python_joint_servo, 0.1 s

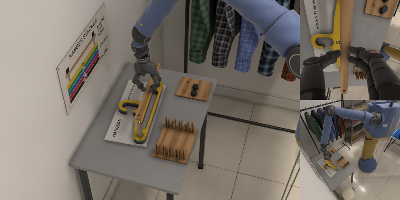R joints 0 110 -72 90 -24 26 -37, 182 -955 966, -9 12 -99, -57 81 15, 20, tips 0 -38 176, 15 4 173, -15 4 173. Torso joints 926. Base. Camera 1211 302 2504, -45 -55 -71, -75 66 -3
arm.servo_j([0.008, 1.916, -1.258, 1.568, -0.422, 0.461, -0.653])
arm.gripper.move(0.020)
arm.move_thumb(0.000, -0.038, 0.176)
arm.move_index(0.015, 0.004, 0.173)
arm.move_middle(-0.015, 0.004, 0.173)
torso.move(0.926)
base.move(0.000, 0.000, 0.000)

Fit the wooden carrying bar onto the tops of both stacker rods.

arm.servo_j([0.011, 1.911, -1.267, 1.569, -0.411, 0.464, -0.653])
arm.gripper.move(0.005)
arm.move_thumb(0.000, -0.013, 0.169)
arm.move_index(0.015, -0.012, 0.162)
arm.move_middle(-0.015, -0.013, 0.162)
